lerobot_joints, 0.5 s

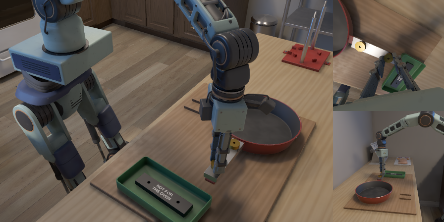R joints 2 57 -32 64 29 67 116, 634 -203 100, 0 0 -100, 51 -86 0, 27. Torso joints 399. Camera 763 -743 642, -35 72 -60, 90 45 1
{"j1.pos": 2.2, "j2.pos": 56.6, "j3.pos": -32.4, "j4.pos": 63.7, "j5.pos": 29.0, "j6.pos": 67.0, "j7.pos": 115.7, "grip.pos": 20, "t1.pos": 399.3}

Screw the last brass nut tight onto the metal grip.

{"j1.pos": -2.6, "j2.pos": 59.6, "j3.pos": -43.1, "j4.pos": 63.9, "j5.pos": 38.8, "j6.pos": 69.8, "j7.pos": 165.3, "grip.pos": 29, "t1.pos": 399.5}
